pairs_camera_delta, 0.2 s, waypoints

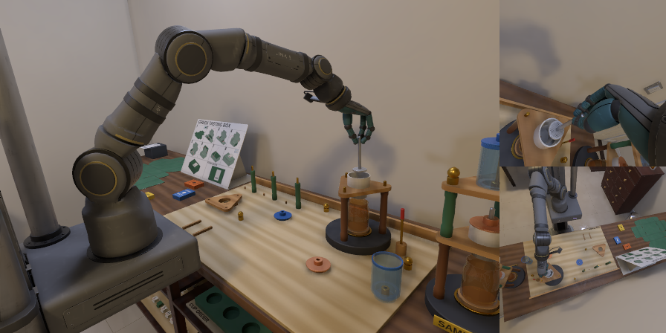R 283 -70 801, 18 93 31, 96 -23 15, 1, tips 13 32 104, 18 44 105, 3 46 105. Base. Camera 492, -8 -95 -30

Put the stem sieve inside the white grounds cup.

position x=+0 y=+12 z=+5 rotation rx=+0.1 ry=+0.0 rz=+0.2 grip=-1 thumb thumb_x=+0 thumb_y=+3 thumb_z=-1 index index_x=+0 index_y=-1 index_z=+0 middle middle_x=+0 middle_y=-2 middle_z=-1 | base forward=+0 left=+1 turn_left=+0.0
